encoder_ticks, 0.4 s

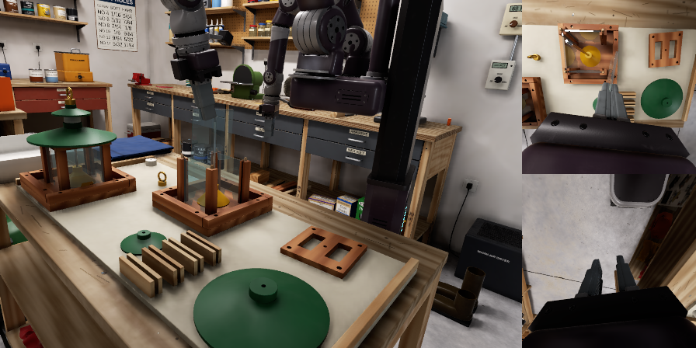R joints 2 29 49 97 2 5 -17, 362 -200 912, 0 0 -100, -22 98 0, 28. L joints 64 26 12 114 2 44 1, 193 454 1075, -9 -25 -96, -92 39 -1, 3. Torso joints 841. Base. Camera -225 1024 1175, 42 -85 -31, -88 -46 7
2076,2381,2603,3147,2074,2106,1851,28,2781,2341,2184,3340,2069,2548,2056,3,841,0,0,2048

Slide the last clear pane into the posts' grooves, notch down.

2075,2377,2625,3127,2074,2109,1851,28,2749,2271,2219,3459,2127,2482,2143,0,845,0,0,2048
